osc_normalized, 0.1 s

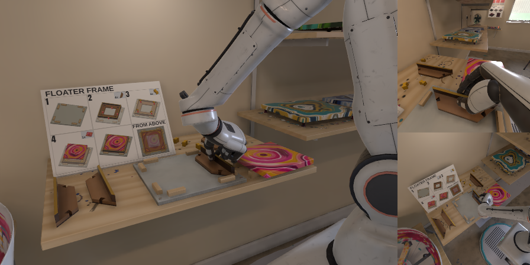R 581 -17 885, 54 -9 -84, -14 -99 1, 6, tips 22 52 176, 34 79 178, 9 79 178, -15 61 80, -31 60 73. Base. Camera -117 502 1240, 80 -52 -30, -55 -84 -2

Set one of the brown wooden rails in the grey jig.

[0.000, 0.000, 0.000, 0.000, 0.000, 0.000, 0.86, 0.000, -0.007, 0.000, 0.000, 0.007, 0.000, 0.000, 0.007, 0.000, 0.000, 0.000, 0.000, 0.000, 0.000, 0.000, 0.000, 0.000, 0.000]
